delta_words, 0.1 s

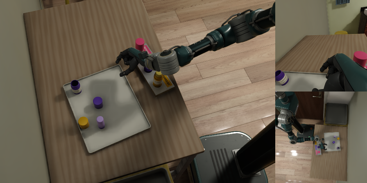R -48 980 618, -69 70 -21, -29 0 96, 30, tips 15 16 125, 15 77 125, 7 44 74, -10 40 66, -21 39 60. Camera 1896, 2 89 46, 100 -2 0

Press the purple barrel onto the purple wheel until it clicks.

R left 50 up 4 near 17 tipnear 1 cw 1 tipleft 5 open 1t500500500i500500500m500500500r500500500l500500500
